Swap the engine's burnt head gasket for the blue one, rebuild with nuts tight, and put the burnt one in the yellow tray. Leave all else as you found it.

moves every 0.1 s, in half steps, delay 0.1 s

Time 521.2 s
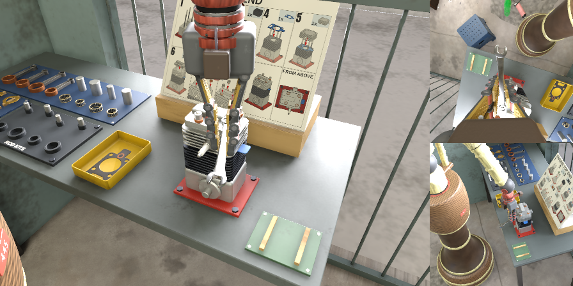C539 R504581352503600499401503516012e445426327

R472498507502522507500
R473498508503522506500
R473498508503522506500
R472498510503522506500
R474498511503522506500
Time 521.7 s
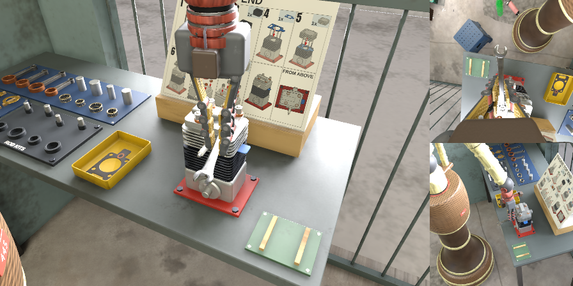C539 R501581353503600499405503530012e444425328

R474498511503522506500
R474498511503522506500
R475498512503522506500
R475498512503522506500
R475498515503522506500
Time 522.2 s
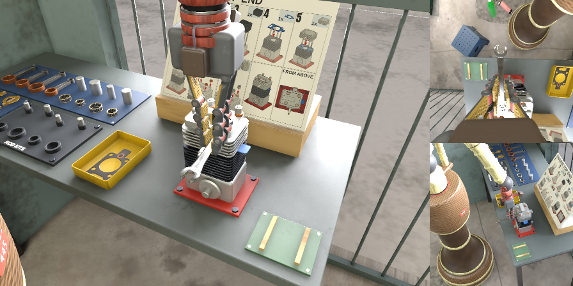C539 R499581353502600499409503541012e443425329

R475498515503522506500
R474498517503524506500
R472498518504526504500
R470498518504524504500
R470498518503522506500
